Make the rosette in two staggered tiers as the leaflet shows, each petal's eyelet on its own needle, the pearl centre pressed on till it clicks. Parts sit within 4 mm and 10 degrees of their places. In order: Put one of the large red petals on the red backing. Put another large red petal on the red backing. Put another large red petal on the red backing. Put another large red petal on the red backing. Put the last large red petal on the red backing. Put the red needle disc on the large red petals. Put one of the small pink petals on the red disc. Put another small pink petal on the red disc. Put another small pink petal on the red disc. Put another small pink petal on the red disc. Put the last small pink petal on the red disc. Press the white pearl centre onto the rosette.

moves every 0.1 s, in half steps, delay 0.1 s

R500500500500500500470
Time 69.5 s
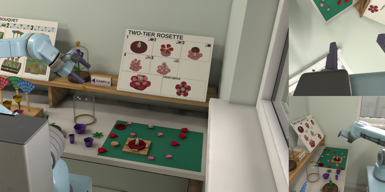C525 R450616516573567517514461591072e347585460

hold
R500498500
R503506499499500504500
R508520501496498511500
R518546502491494524500
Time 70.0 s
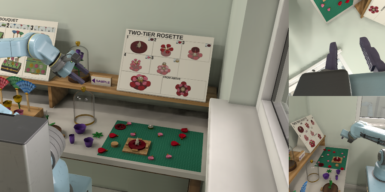C525 R451618516570570517515463592042e349582461

R526572503487490536500
R532586501484488543500e597408542
R533592502483486545500e607424569
R531588503486488544500e615434575
R525570501491490537500e611442556
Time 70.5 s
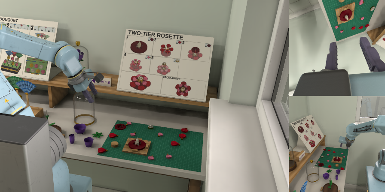C525 R459642516533594509516485598042e375561475

R521556501493490530500e604452541
R518550502495492526500e601464537
R520550503495492526500e589480548
R519550501495492526500e573500561
R518550502497492525500e564516570
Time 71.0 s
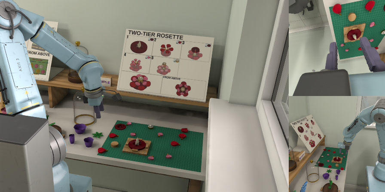C525 R464655516510599506511493599042e400554489

R519550501497492525500e558528579
R519552501495492526500e556538585
R516564502494490528500e556558597
R518578502496490528500e567572602
R512580502497494525500e568566583
